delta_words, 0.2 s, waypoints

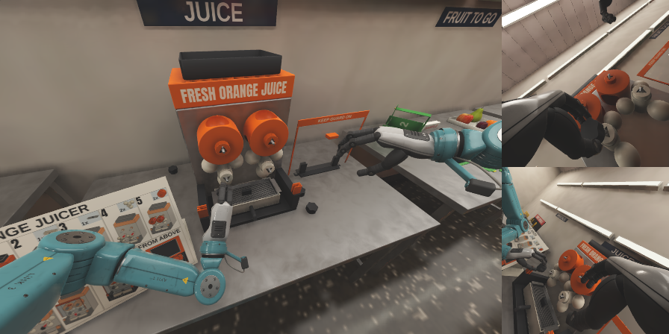R 248 252 328, -50 82 28, -71 -58 40, 57, tips 16 11 124, 24 82 125, 6 83 125. L -80 391 343, -10 20 97, -18 96 -22, 38, tips 15 -19 124, 23 -72 126, 6 -72 125. Base. Head 3 39. Camera 594, 0 63 77, 100 0 0

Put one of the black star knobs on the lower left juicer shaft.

R right 0 open 1t500500500i500500500m500501500 L right 12 down 1 away 1 tipaway 7 ccw 6 close 15t501483497i499508499m500509497 B500500500 E499500
